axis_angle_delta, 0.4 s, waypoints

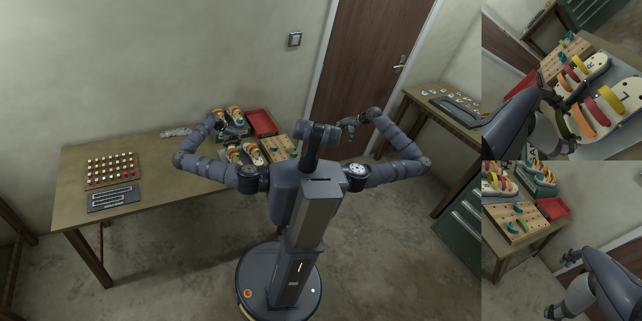R 461 -331 169, 0 0 -100, 82 57 0, 82, tips 15 -2 124, 24 95 125, 6 95 125, -10 41 66, -21 39 59. L 522 277 57, 3 1 -100, -28 96 0, 61, tips 15 -9 124, 24 -84 125, 7 -85 125, -10 -42 56, -22 -42 51. Base. Camera -713 337 1143, 71 -7 -70, -6 -100 4

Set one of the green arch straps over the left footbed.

right position: 0.0 0.0 0.0; rotation: 0.11 0.07 0.99 0.1; gripper: 8.2; thumb: 0.0 0.0 0.0; index: 0.0 0.0 0.0; middle: 0.0 0.0 0.0; ring: 0.0 0.0 0.0; little: 0.0 0.0 0.0
left position: 0.0 0.0 -1.0; gripper: 4.6; thumb: 0.1 -1.1 0.0; index: -0.1 0.5 0.0; middle: 0.0 0.6 -0.1; ring: 0.0 0.0 0.0; little: 0.1 0.1 0.1
base: 0.0 0.0 0.0
